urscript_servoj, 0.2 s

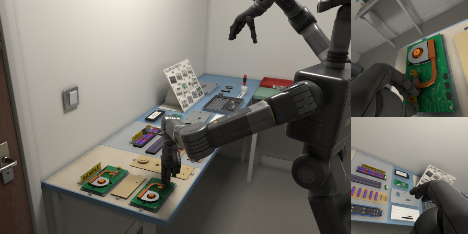R joints 128 14 -72 92 -88 108 -102, 371 7 551, 0 0 -100, 100 0 0, 96, tips 15 -12 123, 21 106 124, 4 106 125, -13 107 122, -28 104 102. L joints 55 51 -71 84 61 -115 167, 394 411 34, 0 -1 -100, 72 -69 1, 7, tips 15 -35 124, 24 -58 126, 6 -57 125, -10 -40 64, -21 -39 58. Torso joints 386. Base. Camera -377 1147 725, 65 -66 -37, -70 -71 3
servoj([2.2397, 0.2521, -1.2538, 1.6017, -1.5363, 1.8909, -1.7839]) # right
rq_move(0) # right
set_thumb([0.015, -0.012, 0.123]) # right
set_index([0.021, 0.106, 0.124]) # right
set_middle([0.004, 0.106, 0.125]) # right
set_ring([-0.013, 0.107, 0.122]) # right
set_little([-0.028, 0.104, 0.102]) # right
servoj([0.9609, 0.8875, -1.2373, 1.4640, 1.0728, -2.0043, 2.9096]) # left
rq_move(237) # left
set_thumb([0.015, -0.035, 0.124]) # left
set_index([0.024, -0.058, 0.126]) # left
set_middle([0.006, -0.057, 0.125]) # left
set_ring([-0.010, -0.040, 0.064]) # left
set_little([-0.021, -0.039, 0.058]) # left
set_torso([0.386])
set_base([0.000, 0.000, 0.0000])

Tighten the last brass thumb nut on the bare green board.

servoj([0.9668, 0.9298, -1.2886, 1.5743, 0.9817, -1.9548, 2.7529]) # left
rq_move(255) # left
set_thumb([0.016, -0.044, 0.122]) # left
set_index([0.023, -0.052, 0.124]) # left
set_middle([0.006, -0.054, 0.123]) # left
set_ring([-0.010, -0.040, 0.061]) # left
set_little([-0.020, -0.039, 0.056]) # left
